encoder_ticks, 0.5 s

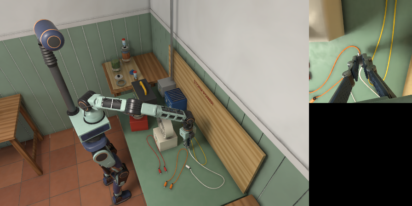R joints 62 73 41 60 -48 61 -112, 509 -445 870, 1 -3 -100, 100 2 1, 12. Torso joints 439. Base. Camera -112 -1129 2149, 35 64 -69, 85 -53 -5
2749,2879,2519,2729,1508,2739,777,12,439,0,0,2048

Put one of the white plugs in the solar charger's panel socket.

2621,2823,2475,2828,1540,2698,1203,0,438,0,0,2048
